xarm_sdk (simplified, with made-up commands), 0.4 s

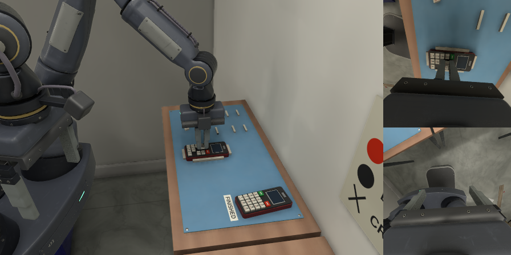R 285 -120 218, 0 0 -100, 0 -100 0, 110. L 467 238 35, 1 0 -100, 96 29 0, 9. Base. Camera 559 -406 533, -15 81 -56, 99 17 -3
right.set_servo_cartesian([284.7, -119.8, 217.7, 180.0, 0.1, 0.0])
right.set_gripper_position(850)
left.set_servo_cartesian([467.1, 238.4, 35.0, 179.7, 0.1, 106.8])
left.set_gripper_position(71)
base.move(0.0, 0.0, 0.0)

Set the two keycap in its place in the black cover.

right.set_servo_cartesian([284.7, -119.9, 217.7, 179.9, 0.2, 0.0])
left.set_servo_cartesian([466.1, 237.9, 30.2, 179.8, 0.1, 106.7])
left.set_gripper_position(110)
